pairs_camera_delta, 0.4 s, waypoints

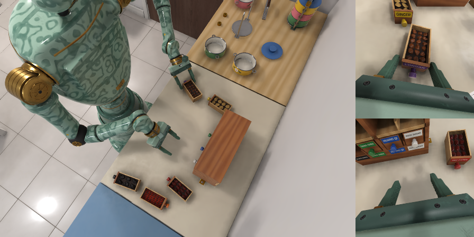R -22 123 1026, 64 54 54, -45 84 -31, 72. L 52 -190 1212, 43 84 33, -85 50 -17, 72. Base. Camera 1090, -2 -36 -93

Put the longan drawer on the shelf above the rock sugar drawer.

R: position x=-4 y=+2 z=-1 | L: position x=+0 y=+0 z=+1 rotation rx=+0.0 ry=-0.1 rz=+0.1 grip=-40 | base forward=+0 left=+0 turn_left=+0.0
